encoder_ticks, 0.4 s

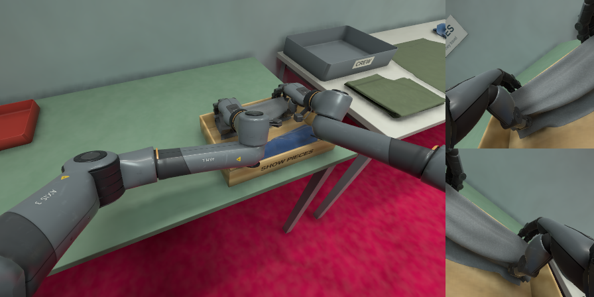R joints 51 61 -67 85 24 -13 58, 748 -212 69, 43 19 -89, 82 34 47, 59, tips 16 10 123, 27 86 125, 6 85 125, -15 79 121. L joints 61 19 -75 81 0 -92 101, 670 -20 68, 42 17 -89, -82 -35 -45, 59, tips 16 -7 124, 27 -83 124, 6 -83 125, -15 -76 121. Torso joints 582. Base. Head 0 49. Camera 129 0 534, 66 0 -75, 0 -100 0
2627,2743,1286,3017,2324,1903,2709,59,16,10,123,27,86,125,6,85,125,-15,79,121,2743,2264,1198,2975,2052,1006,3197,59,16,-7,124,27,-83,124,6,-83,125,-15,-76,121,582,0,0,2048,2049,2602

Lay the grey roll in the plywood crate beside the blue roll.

2635,2745,1282,3018,2331,1901,2709,44,18,22,123,27,78,125,6,80,124,-16,79,121,2745,2267,1203,2978,2052,1006,3195,44,18,-22,123,26,-76,124,6,-78,124,-15,-76,121,582,0,0,2048,2050,2601
